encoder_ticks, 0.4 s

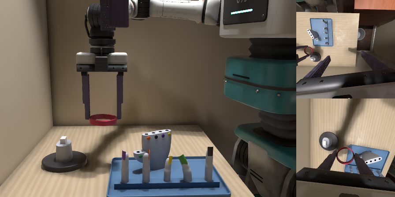R joints 97 26 -104 92 95 -79 -17, 482 -102 149, 1 0 -100, -99 14 -1, 73. L joints 111 40 -85 83 -76 110 -133, 490 236 377, 0 0 -100, 0 100 0, 128. Torso joints 391. Base. Camera 538 687 351, -22 -96 -20, -98 22 1
3147,2344,866,3093,3133,1151,1851,73,3310,2504,1085,2994,1188,3303,530,128,391,0,0,2048

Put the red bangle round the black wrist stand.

3095,2287,878,2824,3132,1150,1662,68,3311,2504,1086,2994,1189,3303,529,128,391,0,0,2048
